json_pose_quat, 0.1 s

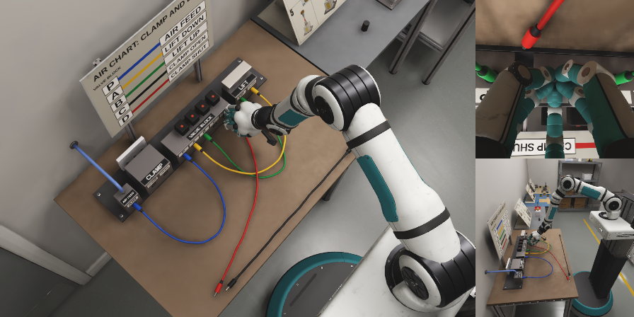R 708 -137 910, 66 6 -75, 55 65 53, 8, tips 0 -12 147, 13 -4 146, 6 8 145, -8 11 146, -9 -2 145. Base. Camera 240 367 2264, 25 -28 -93, -75 -66 0
{"arm": {"position": [0.708, -0.137, 0.910], "rotation": [0.306, 0.382, 0.854, 0.175], "gripper": 0.008, "thumb": [0.000, -0.012, 0.147], "index": [0.013, -0.004, 0.146], "middle": [0.006, 0.008, 0.145], "ring": [-0.008, 0.011, 0.146], "little": [-0.009, -0.002, 0.145]}, "base": [0.000, 0.000, 0.000]}

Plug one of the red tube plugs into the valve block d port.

{"arm": {"position": [0.707, -0.137, 0.910], "rotation": [0.307, 0.382, 0.854, 0.175], "gripper": 0.010, "thumb": [0.000, -0.013, 0.146], "index": [0.012, -0.004, 0.146], "middle": [0.008, 0.011, 0.147], "ring": [-0.008, 0.010, 0.146], "little": [-0.012, -0.004, 0.146]}}
